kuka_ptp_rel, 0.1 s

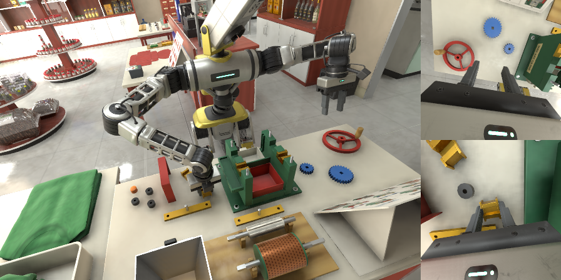R joints 93 39 -116 101 -82 73 -128, 391 -177 18, -21 -2 -98, -12 99 0, 35. L joints 129 83 -108 129 -82 96 48, 344 327 233, 20 1 -98, 4 -100 0, 50. Torso joints 382. Base. Camera 885 -193 661, -77 10 -63, 21 97 -11

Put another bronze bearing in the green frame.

R: PTP_REL {A1 1.48, A2 0.17, A3 -0.01, A4 0.69, A5 1.08, A6 0.71, A7 0.14}
R: GRIP(24.8)
L: PTP_REL {A1 0.07, A2 -0.02, A3 0.05, A4 -0.05, A5 0.08, A6 0.08, A7 -0.02}
